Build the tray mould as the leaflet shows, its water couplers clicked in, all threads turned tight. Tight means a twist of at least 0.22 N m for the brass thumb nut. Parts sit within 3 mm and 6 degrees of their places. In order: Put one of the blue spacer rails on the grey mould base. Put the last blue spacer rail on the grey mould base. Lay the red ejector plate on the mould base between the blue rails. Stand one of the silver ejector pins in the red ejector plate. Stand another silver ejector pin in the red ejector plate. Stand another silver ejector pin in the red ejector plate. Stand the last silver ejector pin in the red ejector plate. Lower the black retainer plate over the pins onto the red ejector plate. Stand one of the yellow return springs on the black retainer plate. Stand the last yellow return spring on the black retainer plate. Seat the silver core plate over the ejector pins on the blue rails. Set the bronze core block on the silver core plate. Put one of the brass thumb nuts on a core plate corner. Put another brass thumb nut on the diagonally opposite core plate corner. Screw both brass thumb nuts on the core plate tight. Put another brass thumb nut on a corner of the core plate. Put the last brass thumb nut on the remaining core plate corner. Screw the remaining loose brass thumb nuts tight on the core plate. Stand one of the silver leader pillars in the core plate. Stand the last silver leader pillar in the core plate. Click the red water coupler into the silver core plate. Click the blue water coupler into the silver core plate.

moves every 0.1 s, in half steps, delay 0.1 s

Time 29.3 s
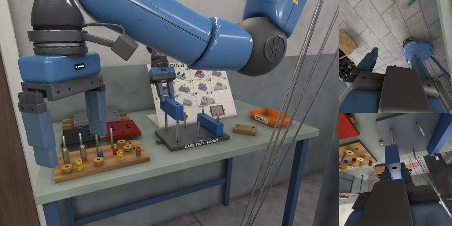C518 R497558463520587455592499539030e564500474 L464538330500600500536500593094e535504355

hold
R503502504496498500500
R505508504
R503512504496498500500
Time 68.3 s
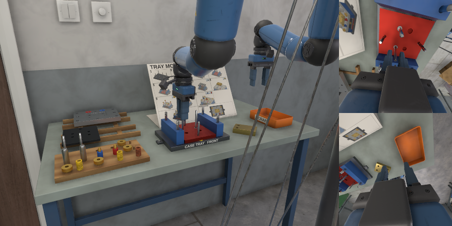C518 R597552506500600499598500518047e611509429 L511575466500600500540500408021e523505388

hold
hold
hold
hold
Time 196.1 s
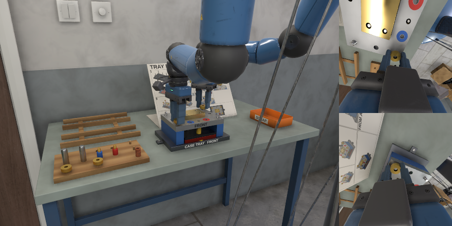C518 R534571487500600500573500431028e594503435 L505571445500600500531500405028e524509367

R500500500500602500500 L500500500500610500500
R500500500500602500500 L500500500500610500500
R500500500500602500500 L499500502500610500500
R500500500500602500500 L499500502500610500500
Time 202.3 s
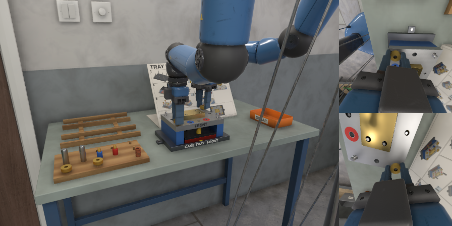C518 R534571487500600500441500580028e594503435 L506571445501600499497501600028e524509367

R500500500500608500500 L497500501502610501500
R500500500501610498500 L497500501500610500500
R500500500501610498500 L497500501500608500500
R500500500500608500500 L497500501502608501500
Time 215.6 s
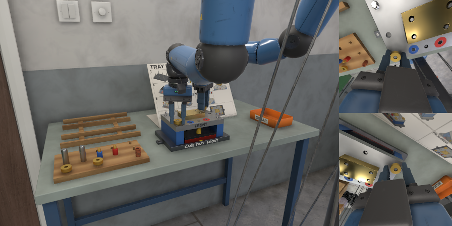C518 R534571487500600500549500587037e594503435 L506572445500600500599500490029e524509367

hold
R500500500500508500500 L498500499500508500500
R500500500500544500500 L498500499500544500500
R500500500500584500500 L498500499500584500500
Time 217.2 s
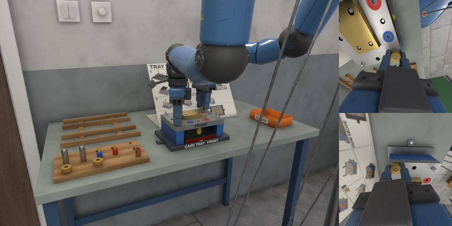C518 R534572487500600500558500418028e594503435 L506572445500600500488500401028e524509367

R500498500500504500510 L497498501500504500510
R500496500500504500509 L497498501500504500509
hold
hold
L500498500
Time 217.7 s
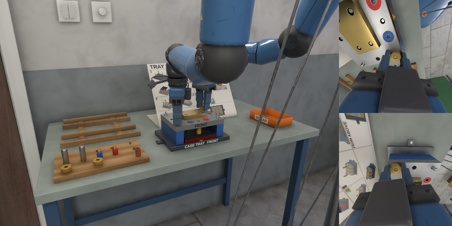C518 R534571487500600500557500417037e594503435 L505572445500600500487500401037e524509367

hold
hold
hold
R504478500500498500500 L499484497
R513456500500496500500 L495470496500498500500
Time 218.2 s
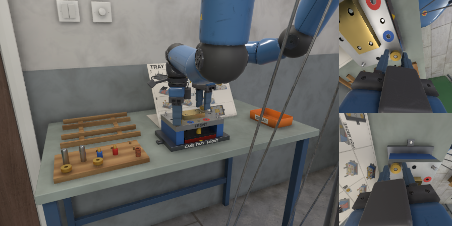C518 R534571487500600500556500417037e594503435 L505572445500600500487500401037e524509367

R539452501500488500500 L478472485500486500500
R570460503500476500500 L459480475500474500505
R591470504500470500500 L449486468499468502500
R602478505500466500500 L446492465499466502500
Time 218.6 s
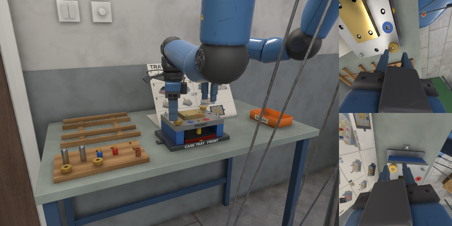C518 R542562487500600500564500423037e600506432 L500566442500600500497500400037e524509366

R608484506499464497500 L443496466500464500500
R608488506499464497500 L442498468500464500500
R608490506501464498500 L442500468499464502500
R608490506501464498500 L443500466499464502500
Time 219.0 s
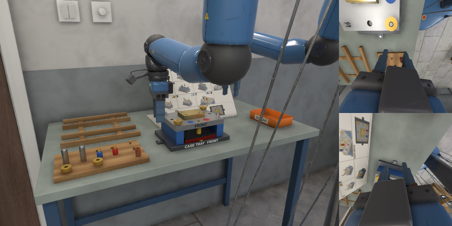C518 R565558488500600500582500442037e612509424 L488565435500600500524500403042e524509364

R608488506501464498500 L443498466500466500500
R608488506500462500500 L441498465500466500500
R609490504498462499500 L443500466499464502500
R608490506499464497500 L442500468499464502500
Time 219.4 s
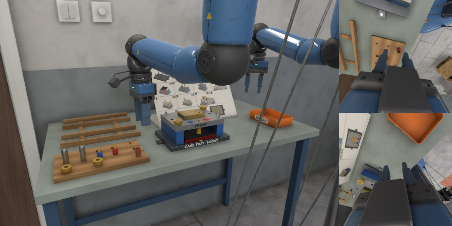C518 R589555490499600500594501467037e618509416 L475565427501600500549500413042e523509364

R604490506501466498500 L442500468500466500500
R598490505501468498500 L443500466500464500500
R578492504499474497500 L443502466497464501500
R556494503499476497500 L442504468499466502500
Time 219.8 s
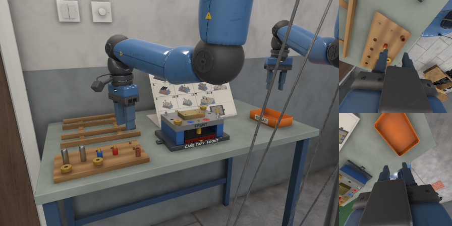C518 R611553491499600500600501492037e620509413 L462565420501600501571500429042e521509365

R530498503501452498500 L442510468500466500500
R510500503501424498500 L443516466500464500500
R500500500501410498500 L447528468499468502500
R500500500500408500500 L455540474499472502500
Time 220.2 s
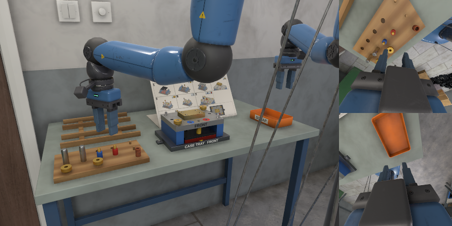C518 R619552491500600500593500537037e619509413 L448568412500600500589500454042e515509368

R500500500500408500500 L472544484499482502500
R500500500500414500500 L490540493
R500500500500448500500 L498524499
R502500501500482500500 L500506500500500500500
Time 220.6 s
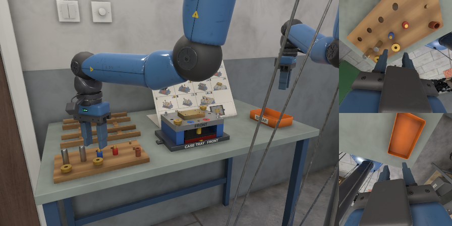C518 R618552491500600500552500586037e619509413 L443577409500600500593500464042e512508369

hold
hold
L503528499500510500500
L503554499500516500500
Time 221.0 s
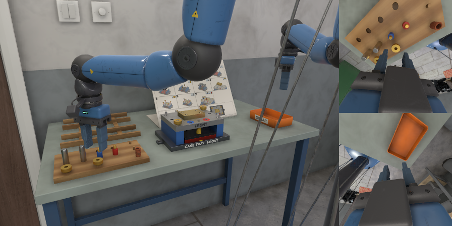C518 R619552491500600500549500587037e619509413 L443578409500600500593500464042e512508369

L503556499500512500500
L500544500500504500476
L500524500
L500508500
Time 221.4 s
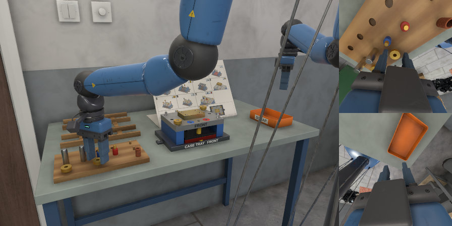C518 R619552491500600500549500587037e619509413 L443590409500600500590499456042e510508371

hold
L500500500
hold
hold
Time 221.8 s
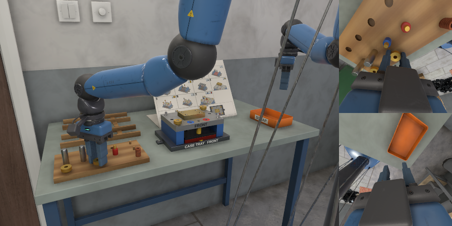C518 R619552491500600500549500587037e619509413 L443590409500600500590500456028e510508371

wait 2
L502466501
L507432503500498500500
L522414510500488500500
L538412518500478500500
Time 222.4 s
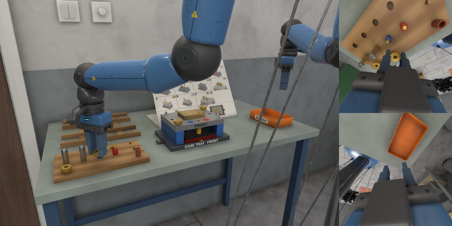C518 R619552491500600500549500587037e619509413 L444580409500600500591500458028e512508370

L550426526500470500500
L559448531501464498500
L562470532501462498500
L562484532500462500500
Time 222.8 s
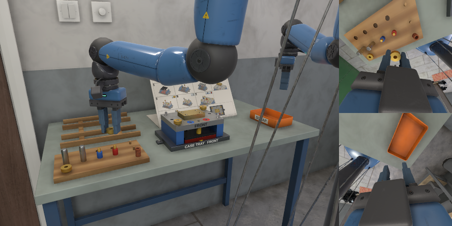C518 R619552491500600500549500587037e619509413 L456566415500600500598500481028e519509367

L562492532500464500500
L562494532501464498500
L562498532501462498500
L562498532501462498500
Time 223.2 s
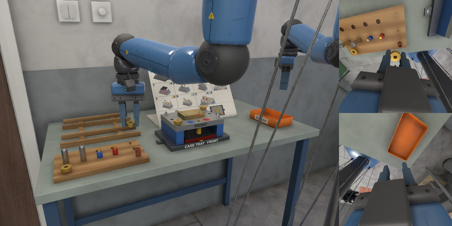C518 R619552491500600500549500587037e619509413 L469565422500600500600500509028e523509364

L562498532501462498500
L560498531501462498500
L560500531500464500500
L560500531500464500500
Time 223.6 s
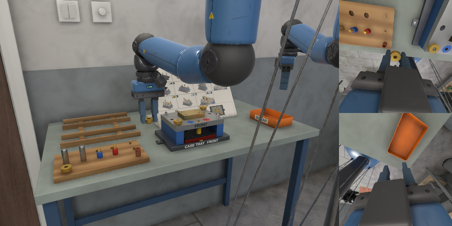C518 R619552491500600500549500587037e619509413 L483564429500600500593500537028e525509362

L562498532501462498500
L562498532501462498500
L559498533501462498500
L559498533501462498500
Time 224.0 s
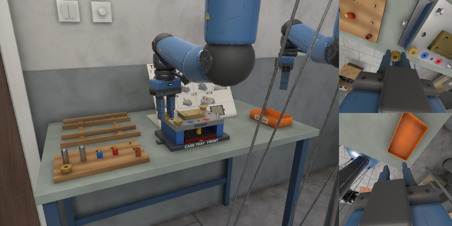C518 R619552491500600500549500587037e619509413 L497564436500600500579501561028e525509362

L562498532500462500500
L562498532500462500500
L560498531501464498500
L560498531501464498500
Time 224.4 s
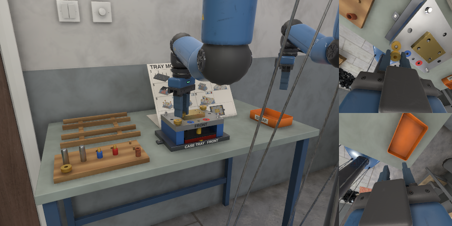C518 R619552491500600500549500587037e619509413 L512564444500600500556500583028e524509366

L562498532500462500500
L562498532500462500500
L560498531501462498500
L560498531501462498500
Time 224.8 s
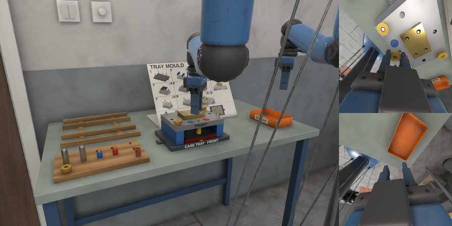C518 R619552491500600500549500587037e619509413 L526564451500600499529501596028e525509372

L560500531500462500500
L562500532500464500500
L560502531501464498500
L555506529503466499500
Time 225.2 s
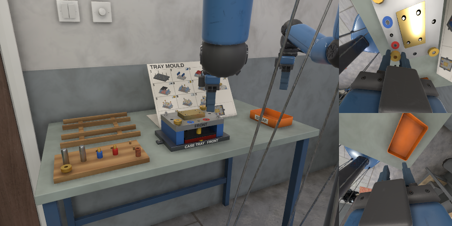C518 R619552491500600500549500587037e619509413 L537564458500600499505501600028e527508378

L537512520502476501500
L520516510500488500500
hold
L500502500
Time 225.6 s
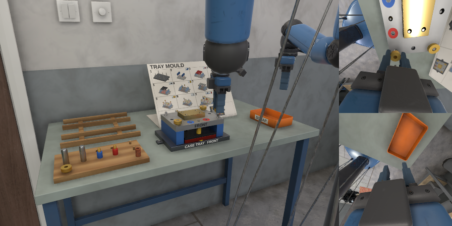C518 R619552491500600500549500587037e619509413 L545567461500600500490500600028e529507383

hold
hold
L500504500
L500508500
